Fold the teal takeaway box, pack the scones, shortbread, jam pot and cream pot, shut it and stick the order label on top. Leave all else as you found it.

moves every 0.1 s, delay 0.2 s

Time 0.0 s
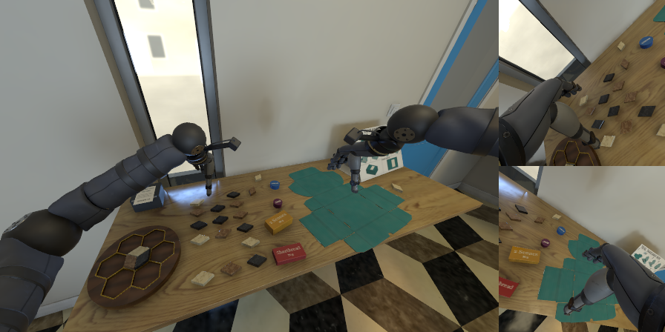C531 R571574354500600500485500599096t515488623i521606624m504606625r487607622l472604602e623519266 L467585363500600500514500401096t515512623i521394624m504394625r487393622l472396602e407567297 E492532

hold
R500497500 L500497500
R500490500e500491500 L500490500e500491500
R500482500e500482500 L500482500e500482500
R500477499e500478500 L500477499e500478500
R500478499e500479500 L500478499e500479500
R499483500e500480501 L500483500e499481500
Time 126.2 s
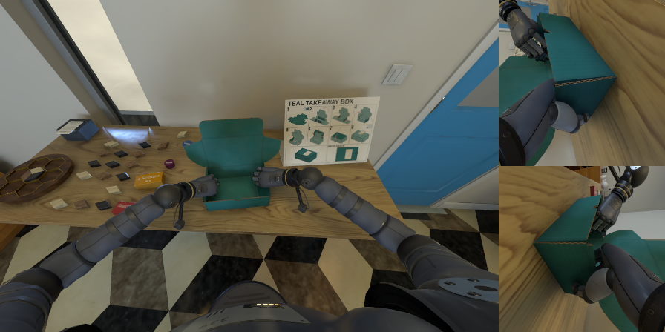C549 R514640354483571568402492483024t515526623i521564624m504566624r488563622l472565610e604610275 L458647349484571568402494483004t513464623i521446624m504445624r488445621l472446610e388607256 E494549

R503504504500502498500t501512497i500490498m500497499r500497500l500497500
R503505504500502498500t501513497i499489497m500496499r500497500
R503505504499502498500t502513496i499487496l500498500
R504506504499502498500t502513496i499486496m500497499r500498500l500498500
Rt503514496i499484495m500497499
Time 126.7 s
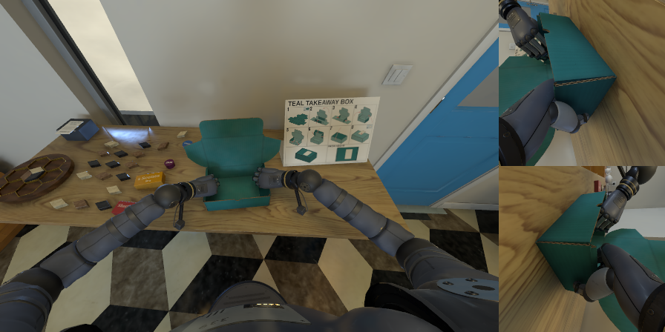C549 R515641354487570570401496486017t514530623i521564625m504561624r488559622l472561610e604612274 L458647349484571568402494483004t513464623i521446624m504445624r488445621l472446610e388607256 E494549

Rt503514496m500496499
Rt504515496i499484495
Rt504516495
Rt505517494i500483494m501496498
R502505505t505518494i500485495
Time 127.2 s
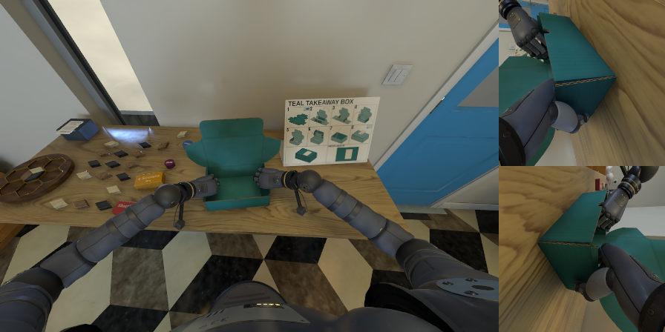C549 R516641354488570570401496487014t514532623i520562625m504560624r488558622l472559610e604612273 L458647349484571568402494483004t513464623i521446624m504445624r488445621l472446610e388607256 E494549

R502507505499501498500t505519493m500495498
R502510504t505515496i499487496m500496499
R502513504499501498500t505512496i499488496m500497499r500499500
R502515504499502498500t506510497i499490497
R502517505499502498500t506508498i499490497r500499499
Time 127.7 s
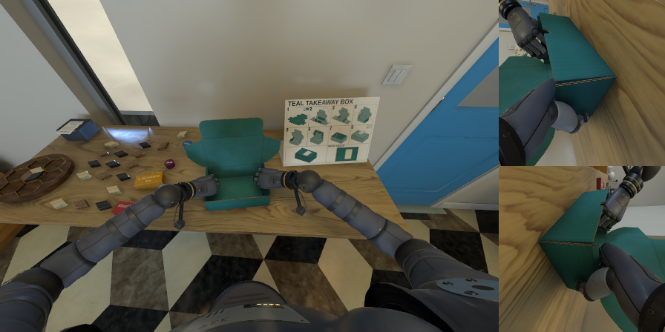C549 R516642354490570571401497488011t513534622i521561625m504559624r488558622l472559610e603612274 L458647349484571568402494483004t513464623i521446624m504445624r488445621l472446610e388607256 E494549

R503517504t505507498r500497499
R503516504498501498500t503506499m500499500
R504516503498501497500i500493498
R504518503499501497500t501510498m500499501l500498500
R504520504t501510497l500497500
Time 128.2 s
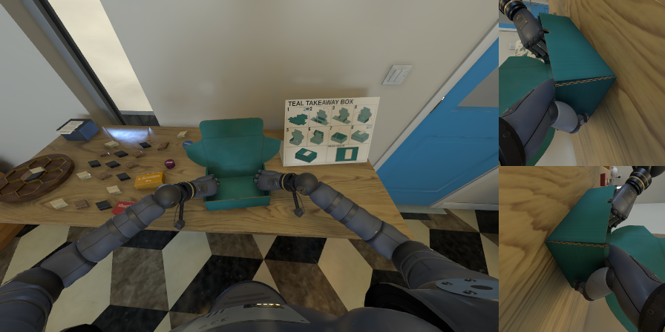C549 R516645355493570571400499490009t516534623i520557624m504558623r488556622l472559610e602614273 L458647349484571568402494483004t513464623i521446624m504445624r488445621l472446610e388607256 E494549

R504523504500501498500t501510497i500495499m500499500
R504524504m500499500l500498500
R504524504501500499500i500495499m500499500
hold
hold
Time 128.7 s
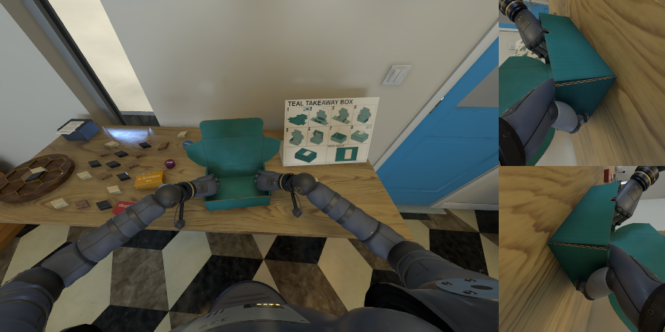C549 R516646355496572570400502493006t513535623i520555624m504557624r488556621l472556610e600615274 L458647349484571568402494483004t513464623i521445624m504445624r488445621l472446610e389607257 E494549

hold
hold
hold
R505514504502498500500t503507498i500497499 L497504503502502499500t504479492i500510496m501504498r500502499
R505507504502497501500t501502500i500499500r500499500 L497501504502504497500t501493498i500504499m500501500r500501500l500501500
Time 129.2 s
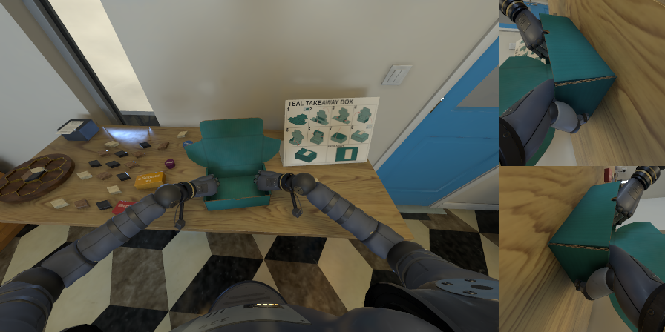C549 R516647355497572569400502494006t513535623i520555624m504557624r488556622l472556610e600615274 L458647349484571568402494483004t513464623i521445624m504445624r488445621l472446610e389607257 E494549

R505501504t500499500i500501500m500501500r500501500l500501500 L496498504502505496500t500501500i500499500m500499500r500499500l500499500
R505496504503497502500t500498500i500502500m500502500r500502500l500503500 L496496504502505496500t499502500i499498500m499498500r500498500l500498500
R504496503t500497500i500503500m500504500r500504500l500504500 L496496503502504497500t499503500i499497500m500497500r500496500l499498500
R502496501t500495500i500503500m500504500r500504500l500505500 L497496500t500504500i500497500m500496500r500496500l499498500
R502485497497499501500t501487501i500514500m500514501r500512499l500515500 L498484497498501499500t501511500i500486500m500487500r500491500l500482499
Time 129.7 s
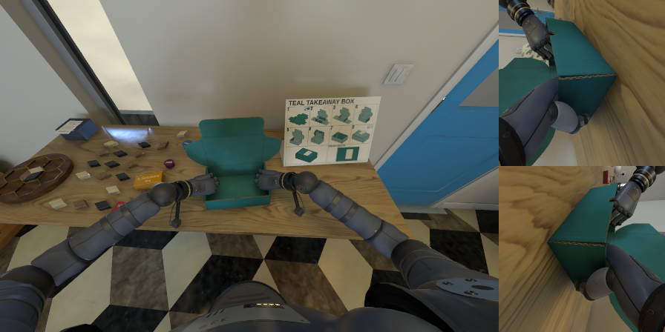C549 R517645354494572569400501491010t513533623i521558625m504559624r487558622l472558610e602613272 L458645349491572569401499489009t513466623i521443625m504442625r488443622l473444610e386604256 E494549

R502469495493500500500t501483501i500518499m500515501r500516500l500521500 L499469495493501499500t502518500i500477499m500481500r500481500l502473498
R503456493489501500500t501487501i500518500m500515501e503487517 L499455492488499498500t502514501i500483500m500485500l501480499
R507450491485504500500t501493500i500509500m500508500r500510500l501509499 L496449489485496497500m500491500r500489500l500491499
R515456488481510501500t501498500 L487456486482490495500r500496500
R524466488479517502500 L479467484480483494500t500501500
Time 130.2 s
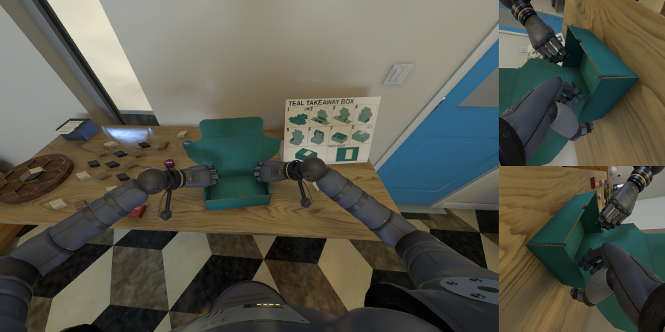C549 R518630352494580560400499492047t514516624i521579625m504577625r487575622l472580610e604609277 L457630346493580560401500488047t515484624i521421625m504423625r488423622l473418609e382597259 E494549

R528473489478520502500i500499500 L475474483479480493500
R528477489479520503500 L474478484480480493500
R524483491482517502500 L478483487483483495500
R518488494487513501500 L484487490487488496500
R510493498493507501500 L491493495493493498500
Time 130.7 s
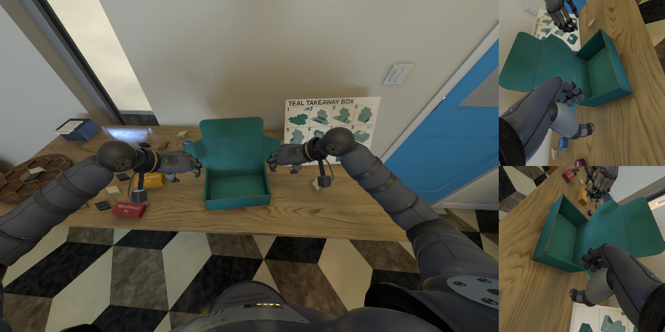C549 R532614344504597526403498524050t515514624i521579625m504579625r487580622l473582609e609601283 L445614336490596524410502457050t515485624i521421625m504421625r488421622l472418609e375586259 E494549

R503498499
hold
R500501500500500499500
hold
R500500500500500500500
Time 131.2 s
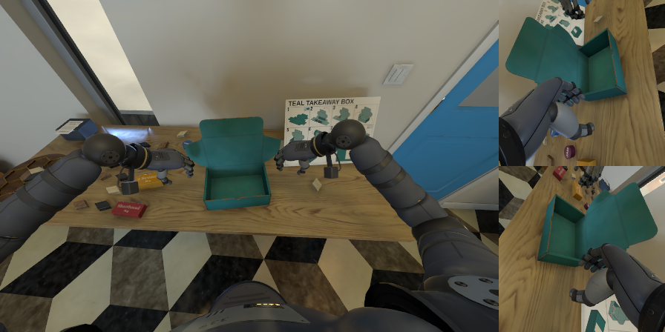C549 R536612343505599516406500533050t515514624i521579625m504579625r487580622l473582609e611598283 L442612333491599515414500449050t515486624i521421625m504421625r488421622l472418609e374583258 E494549

hold
hold
L500499499
R500499498 L500499498
L500499498
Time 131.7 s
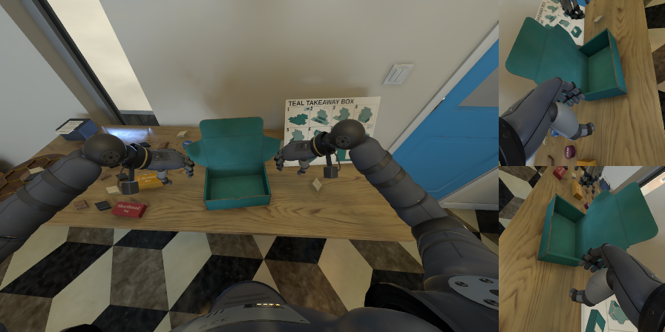C549 R536612343506599516406500533050t515514624i521579625m504579625r487580622l473582609e611598283 L442612333491598515414500449050t515486624i521421625m504421625r488421622l472418609e374583258 E494549

hold
hold
hold
hold
Lt500505501i501494502m501497501r500503499l500501501
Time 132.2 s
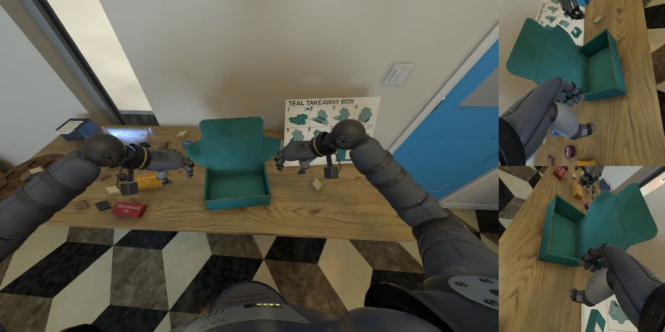C549 R536611342506599516406500533050t515514624i521579625m504579625r487580622l473582609e611598283 L442611333491598515414500449050t515486624i521421625m504421625r488421622l472418609e373583258 E494549

Lt500514501i502488502m501489502r500521490l502513500
Lt500521500i502480500m502480501r501536471l505535487
Lt500520498i502481498m502478500r502532454l507541465
Li501488497m502485498r502516458l504526456
Lr500503476
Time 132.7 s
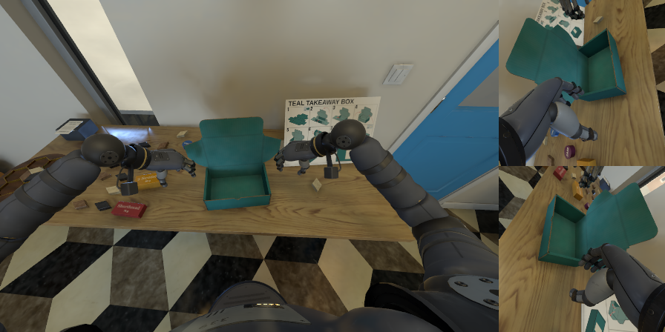C549 R536611342506599516406500533050t515514624i521579625m504579625r487580622l473582609e611598283 L442611333491598515414500449086t515504625i523402627m505405627r489452600l476446602e373583258 E494549

Lt500502499r500500492l500499485
Lm500499500r500500498l500499496
L496501502500497500500t500494501i501503500m500506500l500499497
L485504507499489500500t500492501i501503500
L473507513498480501500i500501499m500505500
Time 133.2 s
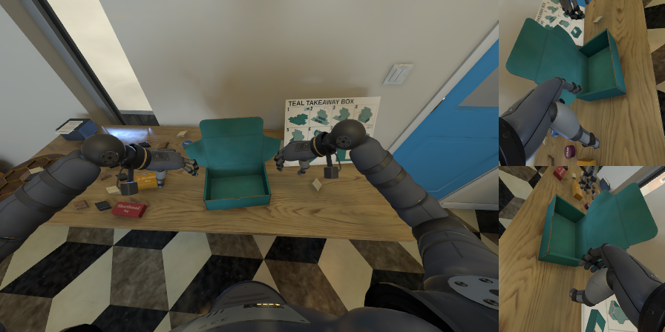C549 R536611342506599516406500533050t515514624i521579625m504579625r487580622l473582609e611598283 L441611333491598515414500449096t515511623i523398626m507394625r490460567l478461561e373583258 E494549

R500500500 L464510518498474501500i500497498m500504500
L460511520498470501500i500496498l501500500
L459512521498469502500
L459512521498469502500i500494498
L458512522498469501500i501496498
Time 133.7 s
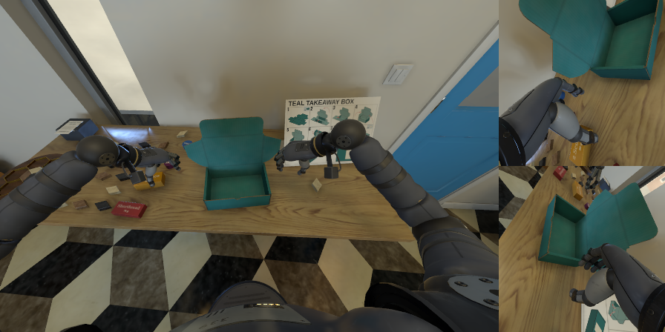C549 R536611342506599516406500533050t515514624i521579625m504579625r487580622l473582609e611598283 L424616341485599506445496417085t515504624i523405627m507402625r490460566l479461560e372582255 E494549

L458511522498469501500i501498498
L458511521498469501500i501497498
L459514520498470501500i500497498
L464520519498473501500i500499499
L473526515499479501500
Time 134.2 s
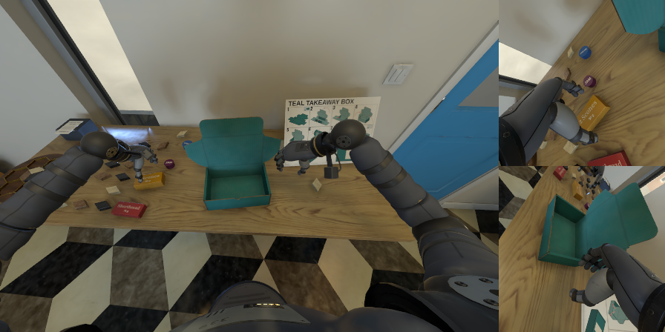C549 R536611342506599516406500533050t515514624i521579625m504579625r487580622l473582609e611598283 L401623352485598492500491400086t515504624i524403626m507403625r490460566l479461560e375585259 E494549

L486530507499489501500
L496527501
L500514500
hold
L501500500
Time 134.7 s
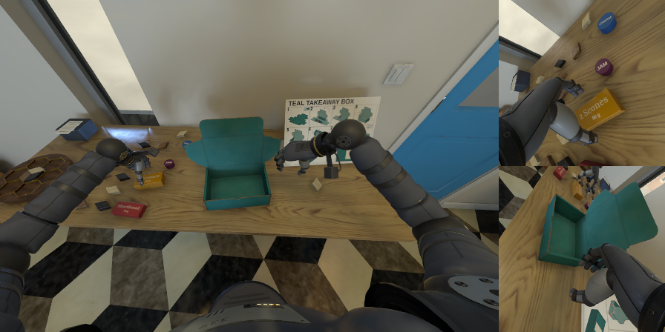C549 R536611342506599516406500533050t515514624i521579625m504579625r487580622l473582609e611598283 L391636357487598485525489404086t515504624i524402625m507403625r490460566l479461560e380590263 E494549

hold
L500503500t500493500i500506500m500506500
L500511500
L501519499t500494500i500506500m500505500
L501521499t500494500i500506500m500505500
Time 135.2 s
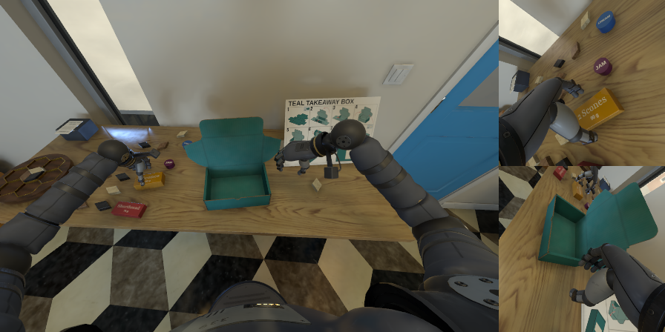C549 R536611342506599516406500533050t515514624i521579625m504579625r487580622l473582609e611598283 L391638357487598486525489404079t515500624i524406625m507406625r490460566l479461560e380590263 E494549

L500517500t500494500i500506500m500505500
L500508500t500494500i500506500m500505500
L500501500501500500500t500495500i500506500m500505500
Lt500495500i500506500m500505500
Lt500496500i500505500m500505500
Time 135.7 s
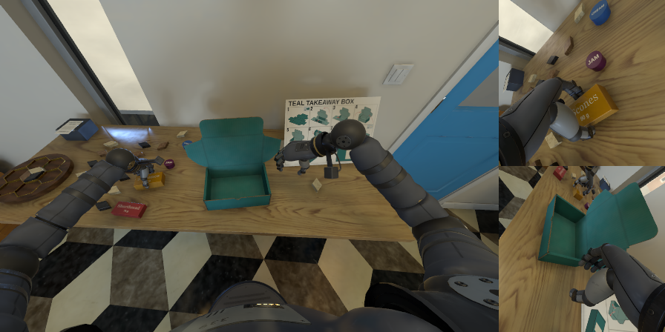C549 R536611342506599516406500533050t515514624i521579625m504579625r487580622l473582609e611598283 L391646357487598486525490404061t515491624i524415625m506414625r490460566l479461560e381594262 E494549

Lt500501500i500505500m500505500
Lt500501500i500500501m500505500
Li500499500m500505500
Lt500496500i500501500m499500500
Lt501491500i500504500m500501500r500499498l500500499
